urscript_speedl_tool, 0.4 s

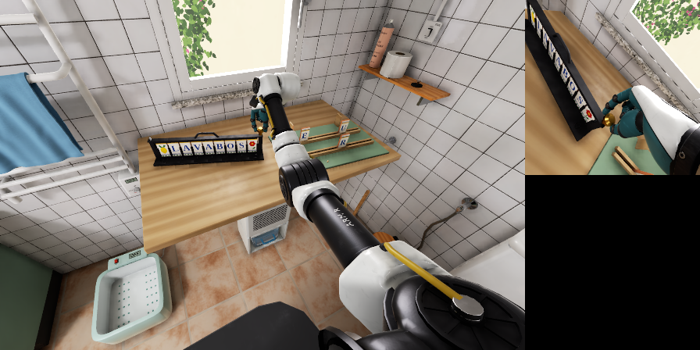R 1 443 682, 0 100 0, -59 0 81, 1, tips 0 35 124, 30 57 125, 7 45 69, -10 41 62, -22 41 56. Base. Camera 570, 1 72 70, 100 -2 0

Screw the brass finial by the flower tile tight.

speedl(in_tool([0.000, 0.000, 0.000, 0.00, 0.00, 0.00]), a=5)
rq_move(255)
set_thumb([0.015, -0.003, -0.002])
set_index([-0.009, -0.001, -0.003])
set_middle([0.000, 0.000, 0.000])
set_ring([0.000, 0.000, 0.000])
set_little([0.000, 0.000, 0.000])
set_base([0.000, 0.000, 0.000])
